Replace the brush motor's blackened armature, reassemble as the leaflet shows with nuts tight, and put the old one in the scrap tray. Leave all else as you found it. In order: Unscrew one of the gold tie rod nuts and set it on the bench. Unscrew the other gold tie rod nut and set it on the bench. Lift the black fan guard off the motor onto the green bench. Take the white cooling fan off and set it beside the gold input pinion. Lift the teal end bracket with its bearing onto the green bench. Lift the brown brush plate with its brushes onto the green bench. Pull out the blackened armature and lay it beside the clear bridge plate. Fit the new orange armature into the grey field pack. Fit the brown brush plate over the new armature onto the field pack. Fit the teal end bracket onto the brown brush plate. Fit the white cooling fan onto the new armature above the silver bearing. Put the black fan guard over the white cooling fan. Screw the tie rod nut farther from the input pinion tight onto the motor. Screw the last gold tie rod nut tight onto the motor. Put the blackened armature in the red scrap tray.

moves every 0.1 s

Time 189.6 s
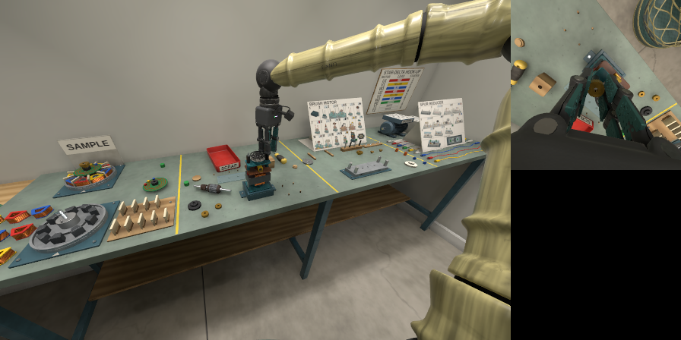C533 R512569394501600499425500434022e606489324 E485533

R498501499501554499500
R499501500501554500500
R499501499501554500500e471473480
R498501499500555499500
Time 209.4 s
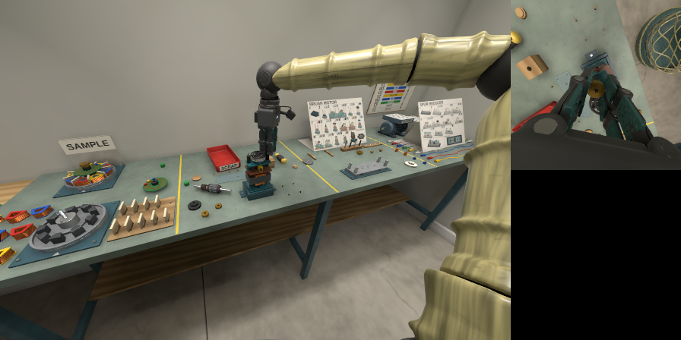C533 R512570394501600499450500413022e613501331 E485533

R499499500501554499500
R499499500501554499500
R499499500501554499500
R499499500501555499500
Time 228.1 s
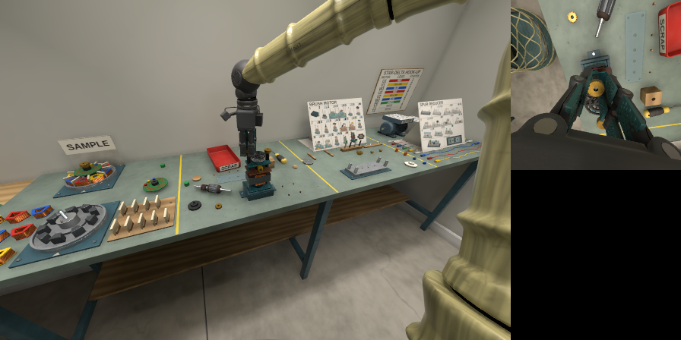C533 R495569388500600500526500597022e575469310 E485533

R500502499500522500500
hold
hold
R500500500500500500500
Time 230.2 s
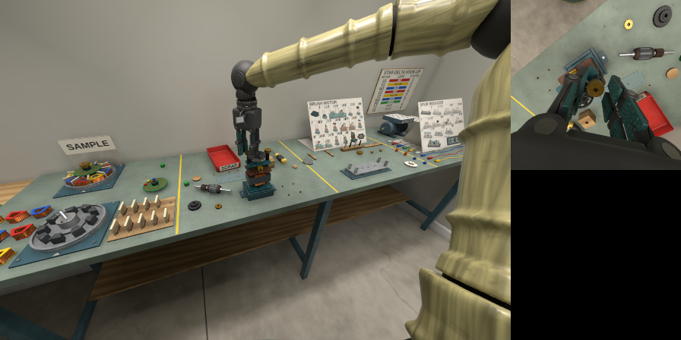C533 R494570388501600501409500541034e596487328 E485533

R500500500500446499500
R500500500500446499500
R499500500500446500500
R499500499500446500500
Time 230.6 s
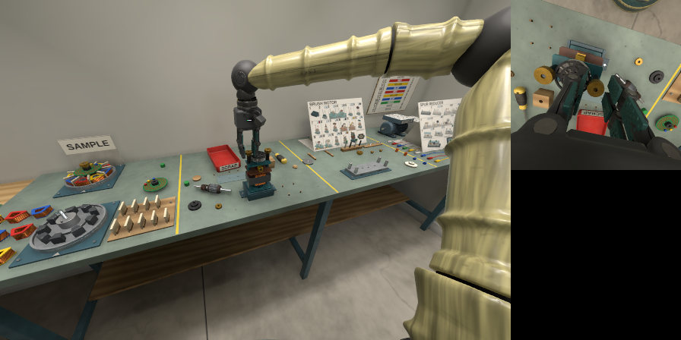C533 R495569388500600501408501460034e602498335 E485533

R500501500500446499500
R500500500500446499500
R499500499500446499500
R500500500500447500500
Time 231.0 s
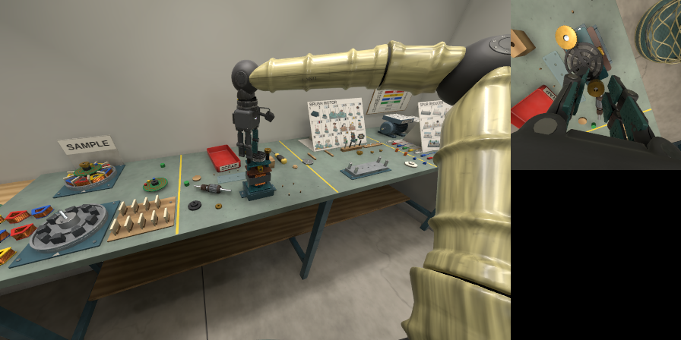C533 R494569388501600501468501405034e605507341 E485533

R500500500499448500500
R500500500500448499500
R499500500500448499500
R499500499500448499500
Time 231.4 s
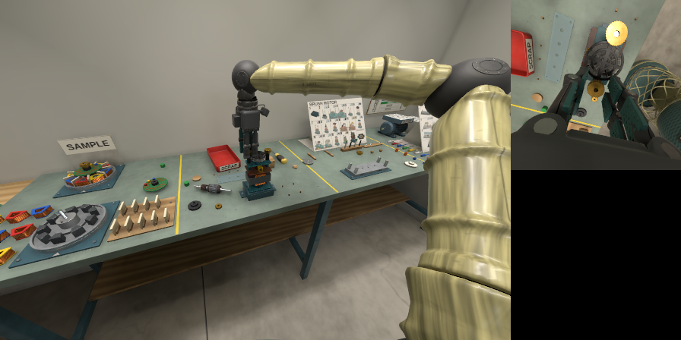C533 R494570388500600501536501407034e607515346 E485533

R499500500500448500500e503519511
R500500500500448500500
R500501500500449499500
R500500499500449499500
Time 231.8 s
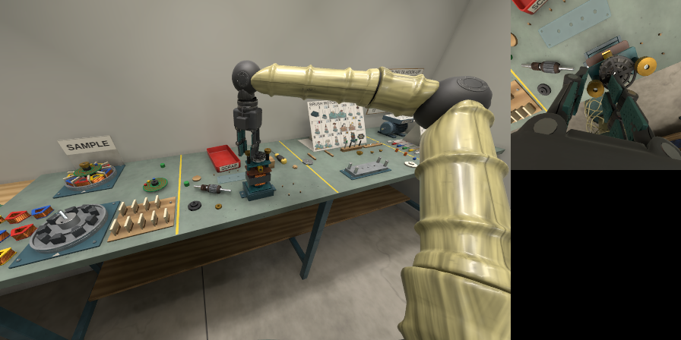C533 R494570388500600501595500470034e608522350 E485533

R499500499500448500500
R499500500500448500500
R500500500500448499500
R500500500500459499500e499512506
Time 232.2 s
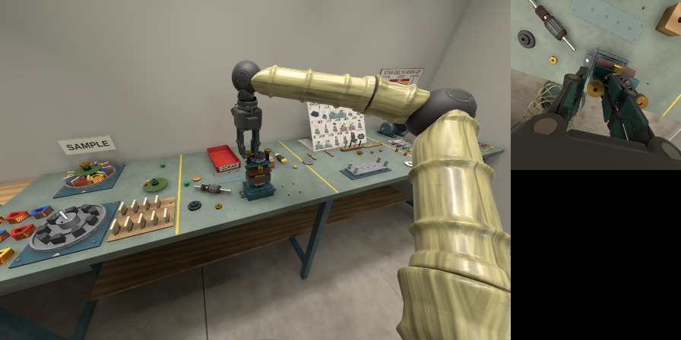C533 R494570388501600500588499547034e608528353 E485533

R499500499500480500500
hold
hold
R499500500500522500466
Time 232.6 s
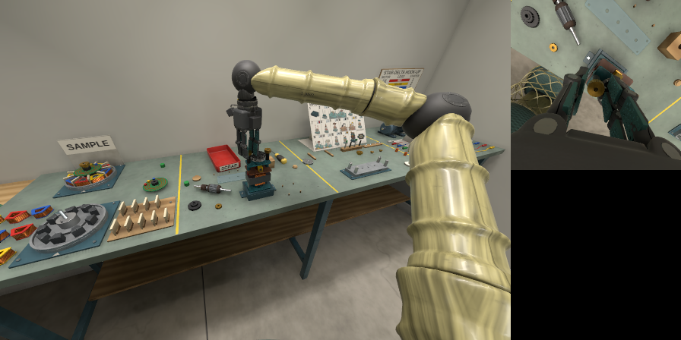C533 R494569388500600500578500562034e608530354 E485533

R500500500500544500500
R500499499500551500500
R500499499500552500500
R500499499500551500500e500488493
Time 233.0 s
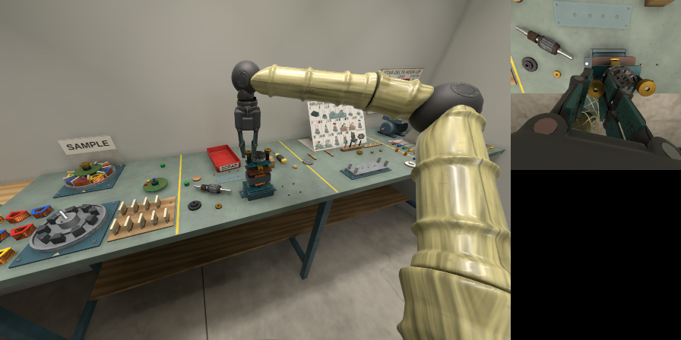C533 R494570388501600500600499505022e608524351 E485533

R500499499500552501500
R500499499500552501500
R499499499500552501500
R499499500500552501500
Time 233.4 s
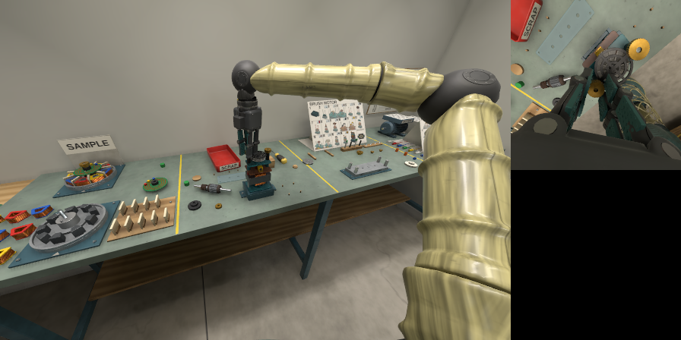C533 R494570388501600500566500425022e607517348 E485533

R499499499500551501500
R500499499500551501500
R500499499500552500500
R499499499500552500500
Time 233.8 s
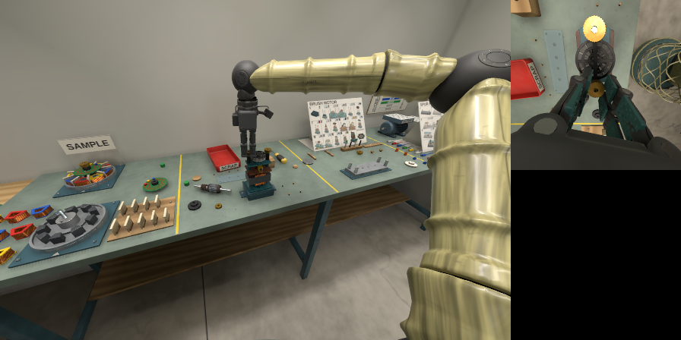C533 R494570388500600500493500400022e606510343 E485533

R499499499500553500500e495483490
R499499500500554500500
R499499500500554500500
R499499499500555500500
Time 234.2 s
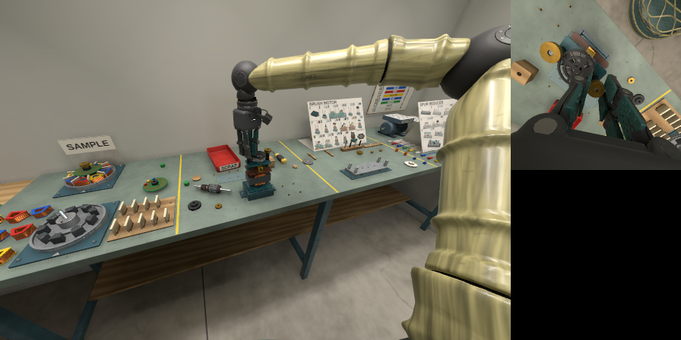C533 R494570388501600500422501437022e603501338 E485533

R499499499500554500500
R499499499500554500500
R499499499501554500500
R499499499501554500500
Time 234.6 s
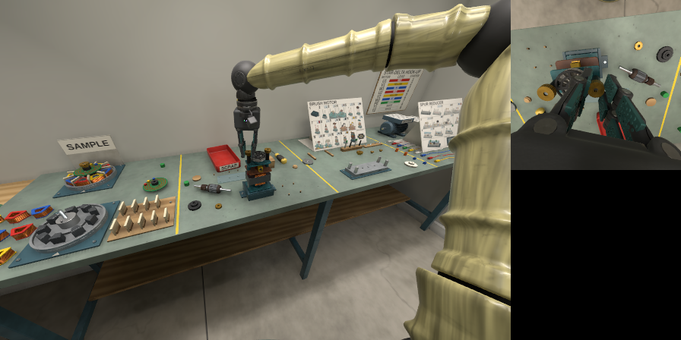C533 R494570388501600500401501516022e598491331 E485533

R499499499500554501500
R499499499500554501500
R499499499501554500500
R499499499501555500500
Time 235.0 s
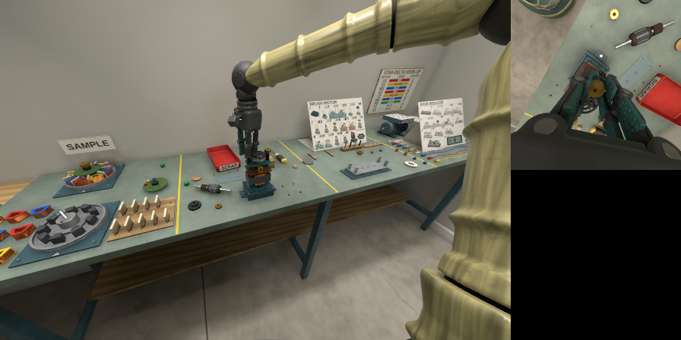C533 R495570388500600500445500584022e589480322 E485533

R499499499500555500500
R499499499500554500500
R499499499500553500500
R499499499500544500500
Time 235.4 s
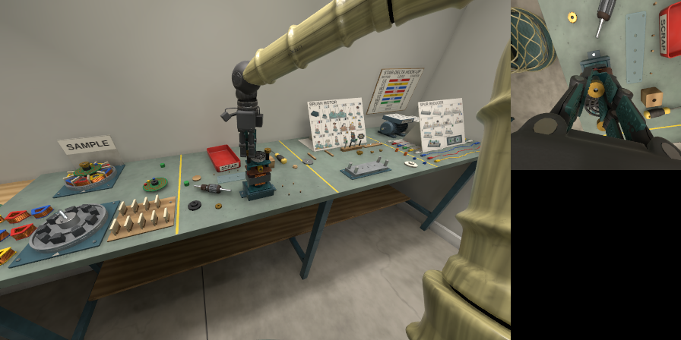C533 R495570388500600500525500597022e577470311 E485533

R499499499500523499500
hold
hold
hold
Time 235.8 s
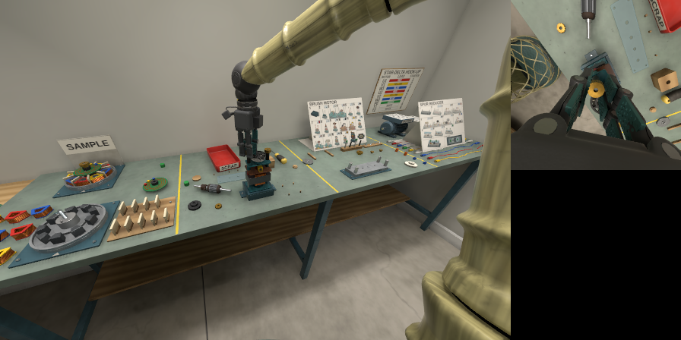C533 R495570388500600500544500590022e573467308 E485533

hold
R499499499500476500512
R499499499500453499500
R500499500500446499500
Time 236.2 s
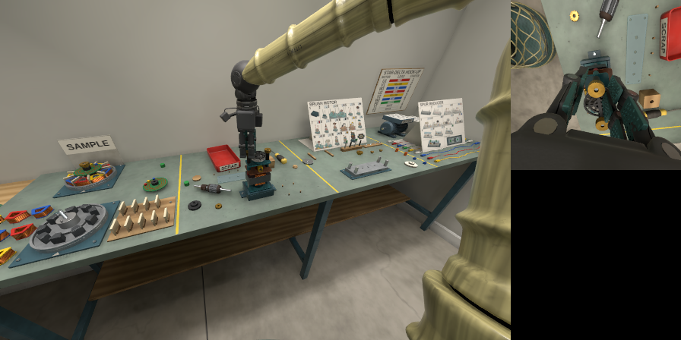C533 R495570388501600500501500600034e579471313 E485533

R500500500500446500500
R500500500500445500500
R501500500500446500500
R499501500500446500500
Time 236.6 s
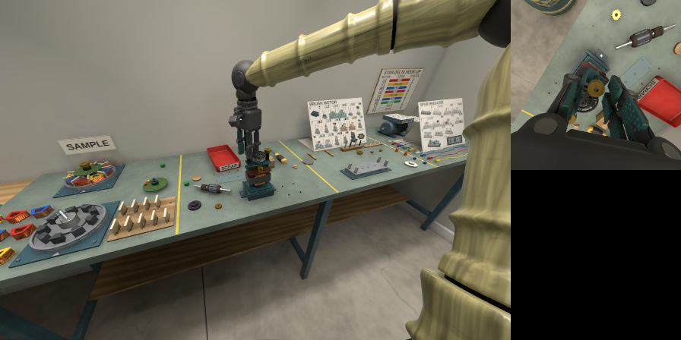C533 R495570388500600500426500567034e592482324 E485533

R499500500500446499500
R500500500500446499500
R500500500500446500500
R500500500500446500500
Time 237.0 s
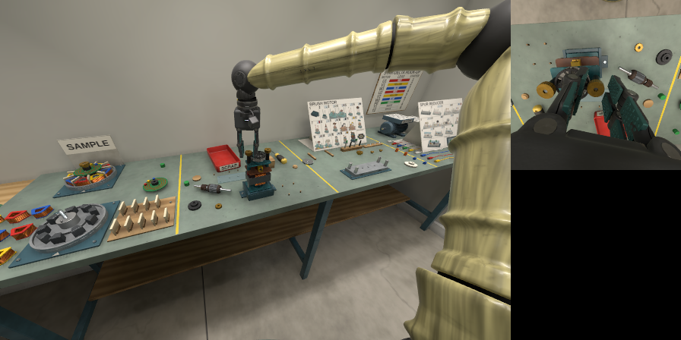C533 R495570388501600501400501501034e599493332 E485533

R500500500500446499500
R500500500500446499500
R499500499500446500500
R500500500500446500500
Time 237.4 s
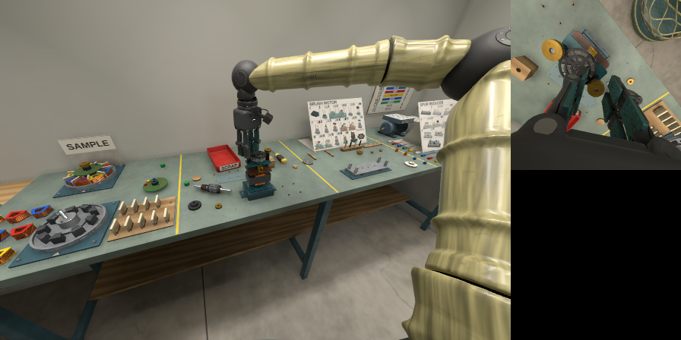C533 R494570388500600501440501420034e604503339 E485533

R500500500500446499500
R499500500500447499500
R499501500500448500500
R500501499499448500500
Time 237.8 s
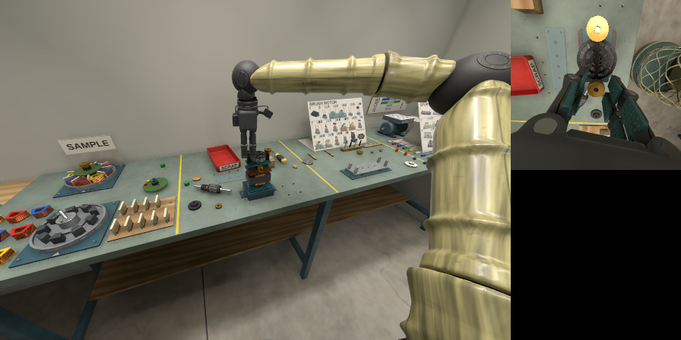C533 R494570388500600501517501401034e607512344 E485533

R500500499500448499500
R499500500500449499500e502518511
R499500500500448499500
R500500500500448500500
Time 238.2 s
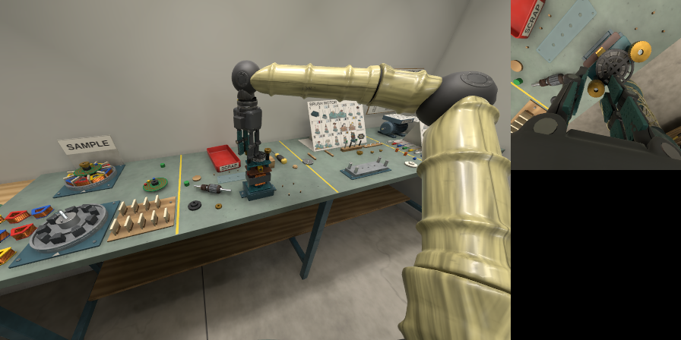C533 R494570388500600500583500444034e608519349 E485533

R500500499500448500500
R499500500500449500500
R499500500500449499500
R500500500500448499500
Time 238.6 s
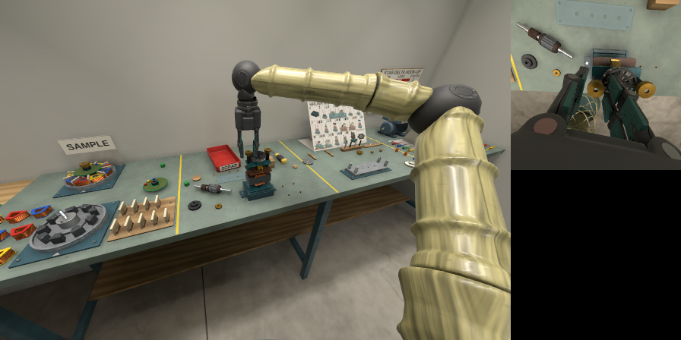C533 R494570388500600500598500519034e608526352 E485533

R500500499500448500500e500517508
R500500499500458500500
R499500500500479500500
hold
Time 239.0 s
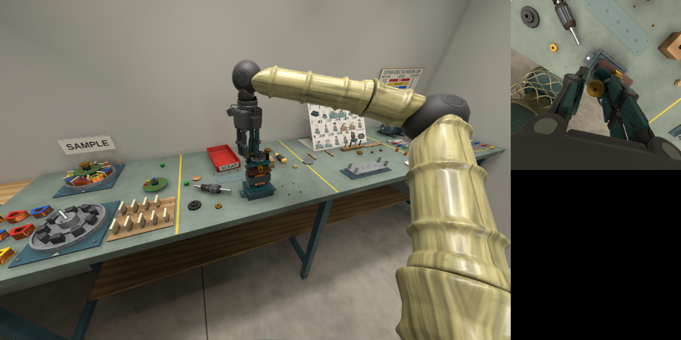C533 R494569388500600500578500563034e608531354 E485533

hold
R500500500
hold
R500500499500502500466
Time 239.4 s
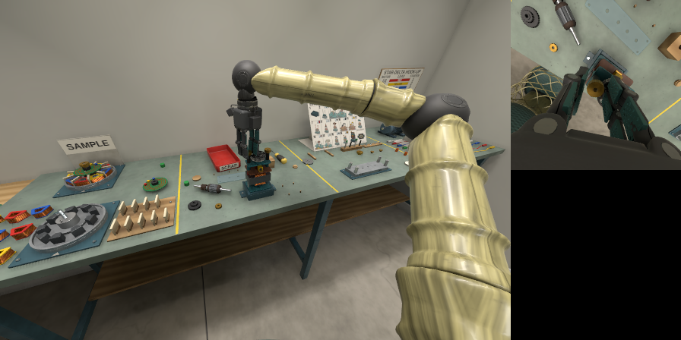C533 R494569388500600500578500562034e608531354 E485533

R500500499500520500500
R500500500500540500500
R499499500500550500500
R500499500500552500500
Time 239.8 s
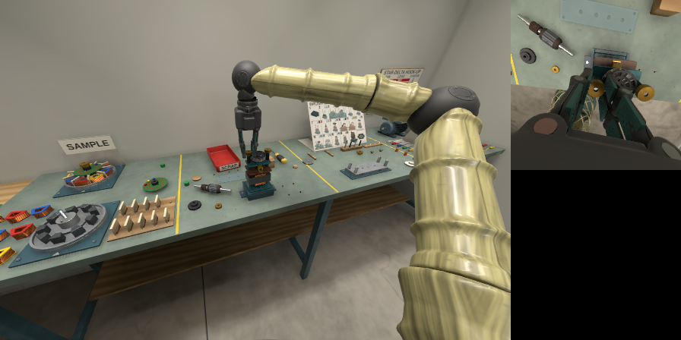C533 R494570388500600500600500507022e608526352 E485533

R500499500500552500500
R500499500500552500500e500488494
R500499500500552500500
R500499500500552500500
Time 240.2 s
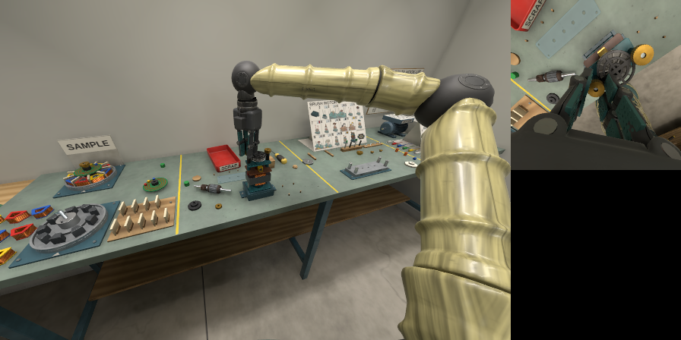C533 R494570388501600500575500434022e608521349 E485533

R500499500500552501500
R500499500500552501500
R500499500500552500500
R500499500500552500500
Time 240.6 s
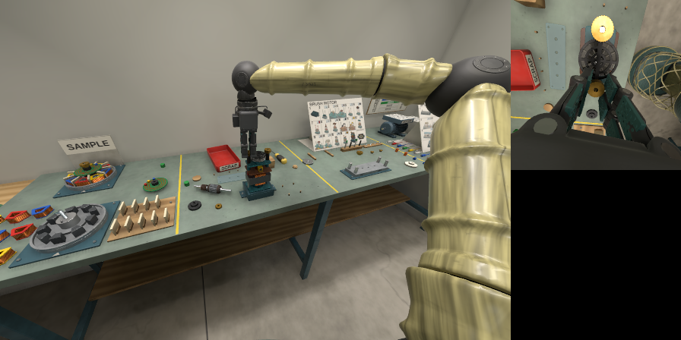C533 R494570388500600500505500400022e607513345 E485533

R500499500500552500500
R500499500500553500500
R500499500500554500500
R500499500500554500500
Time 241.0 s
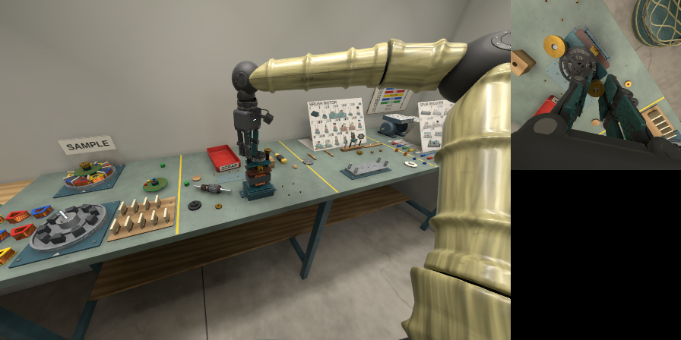C533 R494570388500600500438500421022e604504340 E485533

R500499500500554500500e493481487
R500499500500554500500
R500499500500554500500
R500499499500555500500
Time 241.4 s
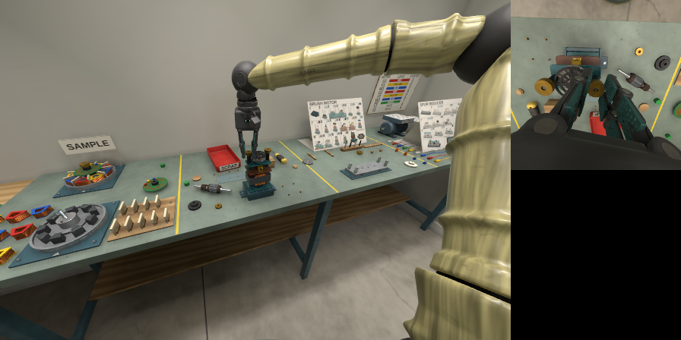C533 R495570388500600500400500493022e600495334 E485533

R500499499500554500500
R499499499500554500500
R499499499500555500500
R499499499500554500500
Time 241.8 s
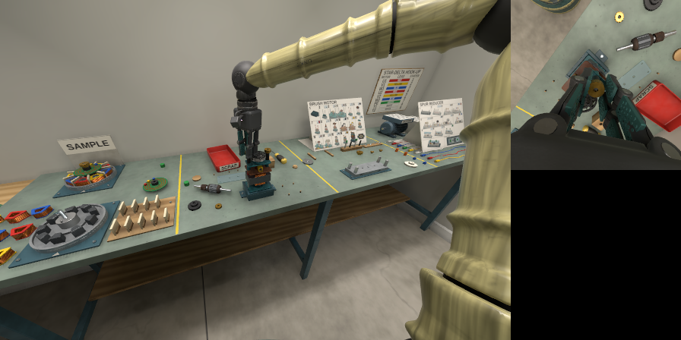C533 R495570388500600500435500576022e593484325 E485533

R499500499500554500500
R499500499500554500500
R499500499500554500500
R499500499500554500500
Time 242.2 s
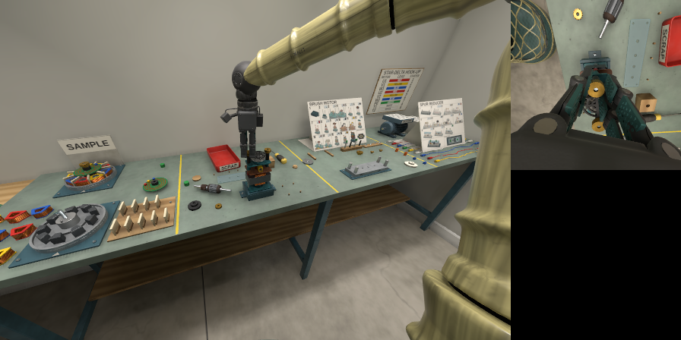C533 R495570388500600500513500599022e582473315 E485533

R499500500500546500500
R499500500500525499500
hold
hold
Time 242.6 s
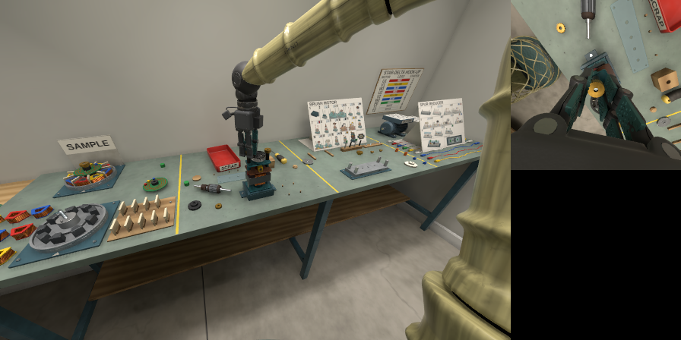C533 R495570388500600500545500590022e574468309 E485533

R499500499500476499512
R499499499500453499500
R500499500500445500500
R500500500500445500500
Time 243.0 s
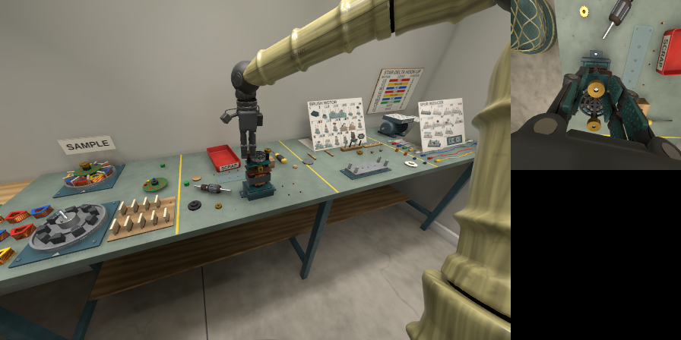C533 R495570388501600500479500598034e584475317 E485533

R500500500500445499500
R500500500500446499500
R500500500500446500500
R500500500500446500500
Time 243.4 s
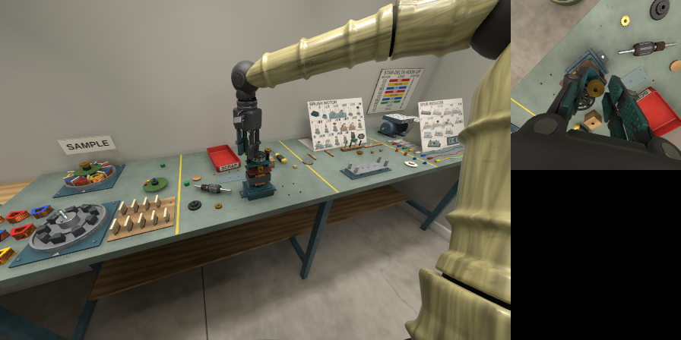C533 R495570388501600501414500550034e594486327 E485533

R500500500500446500500
R499501500500446499500
R500501500500446499500
R499500499500446500500
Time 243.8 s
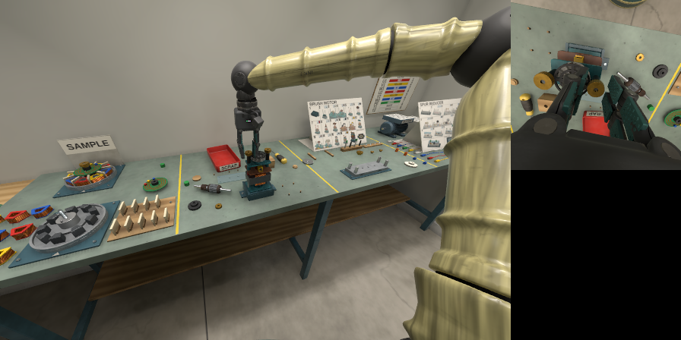C533 R495570388501600501405501470034e601497335 E485533

R500499500500446500500
R500500500500446499500
R499501500499446499500
R499500500500446499500
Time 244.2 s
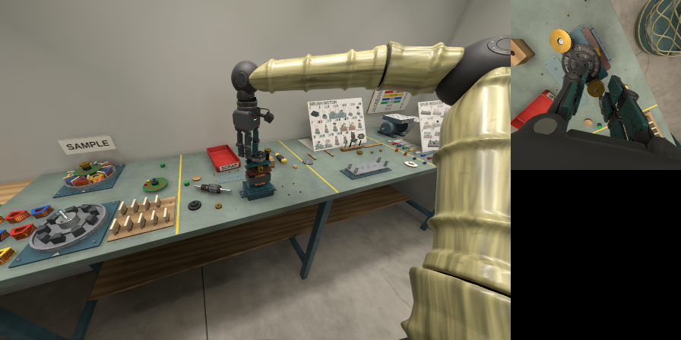C533 R494570388501600501449501414034e605506341 E485533

R500500500500447500500
R500500499500448500500e506522513
R499500499500448500500
R500500500500449499500
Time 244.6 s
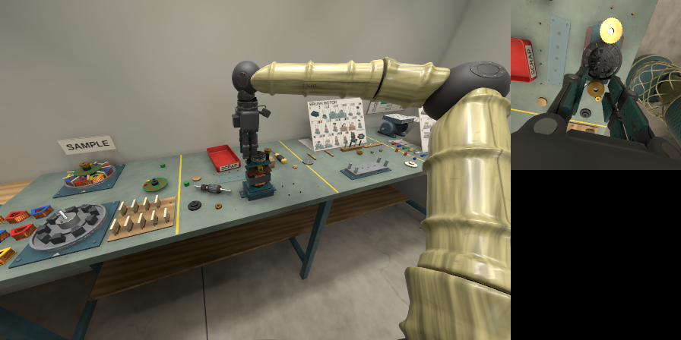C533 R494570388500600501537501407034e607515346 E485533

R500500500500449499500
R499500500500448499500
R499500500500449500500
R500500500500449500500
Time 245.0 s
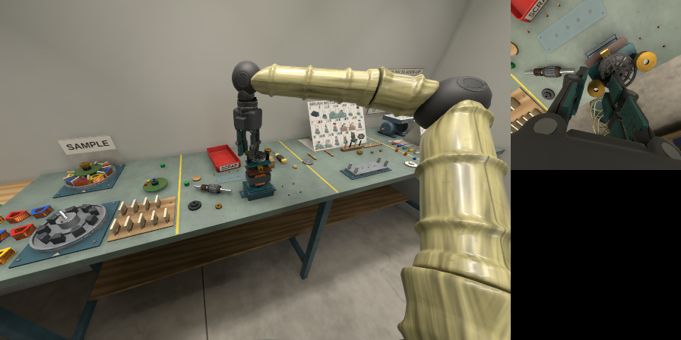C533 R494570388500600501592500461034e608522350 E485533

R500500499500448499500
R499500499500448499500
R499500500500460500500e500514507
R500500500500481500500
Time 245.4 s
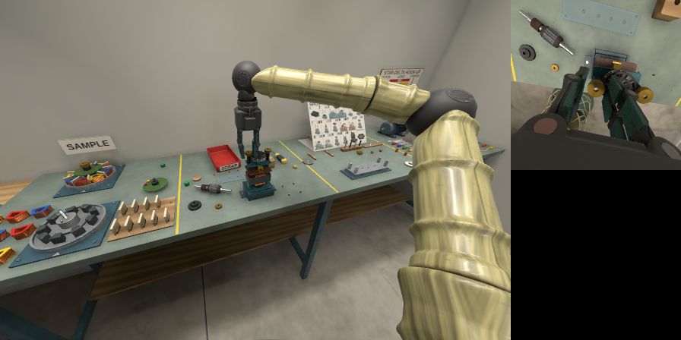C533 R494570388500600500597500525034e608528353 E485533

hold
hold
hold
hold
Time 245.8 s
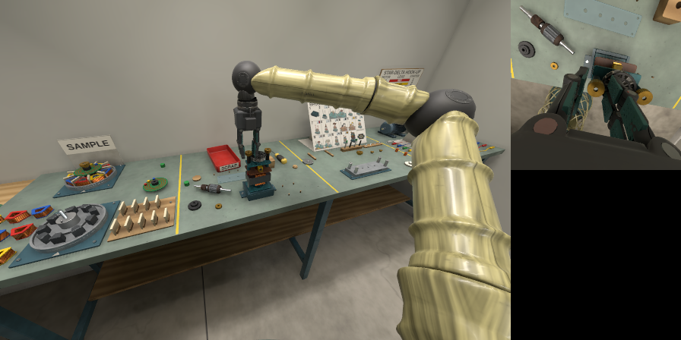C533 R494570388500600500597500526034e608528353 E485533

R500500500500522500466
R499500500500544500500
R499499499500551500500
R500499500500552500500
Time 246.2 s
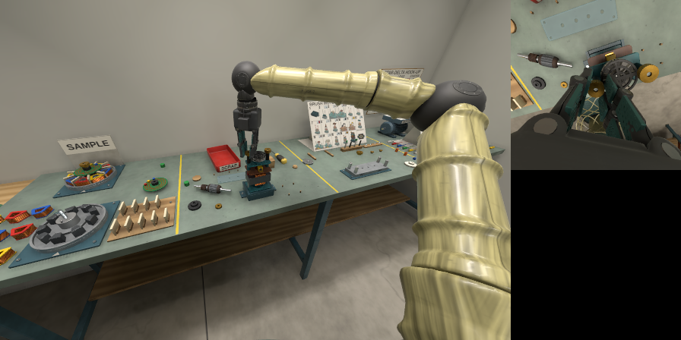C533 R494570388500600500593500464022e608524351 E485533

R500499500500552501500
R500499500500552501500
R500499500500552500500e498486493
R500499499500552500500
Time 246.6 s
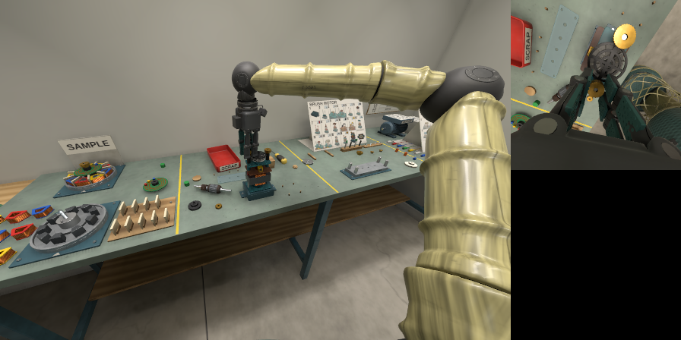C533 R494570388500600500539500408022e607517347 E485533

R500499500500551500500
R500499500500552500500
R500499500500552501500
R500499500500553501500
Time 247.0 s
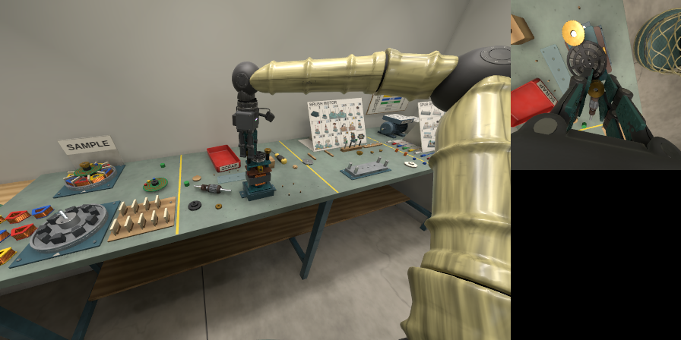C533 R495570388500600500471500404022e606510343 E485533

R500499499500554500500
R499499500500555500500
R500499500500555500500
R500499500500554500500
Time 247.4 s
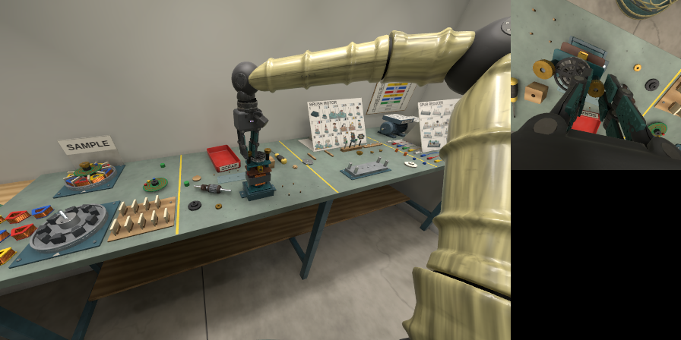C533 R495571388501600500406501467022e603500337 E485533

R500499499500554500500
R500499499500554500500e489479485
R500499499500554500500
R500499499500554500500
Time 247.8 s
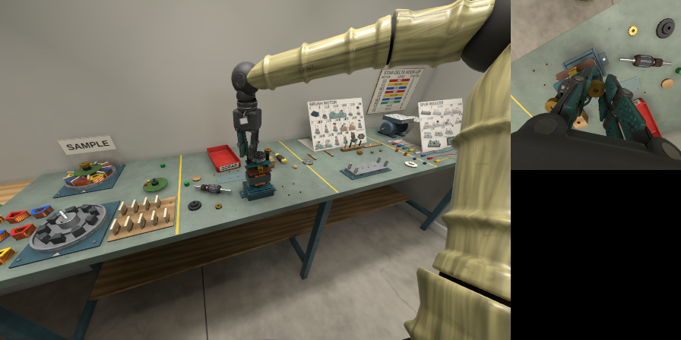C533 R495571388501600500412501547022e597490330 E485533

R500499499500554500500
R500499499500554500500
R500499499501554500500
R499499499501554500500
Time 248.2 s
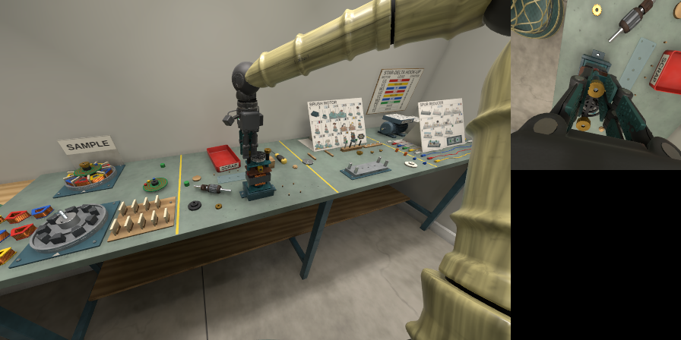C533 R495571388500600500466500594022e589479321 E485533

R499500499500554500500
R499500499500554500500
R500500499500542500500
R500499499500520499500
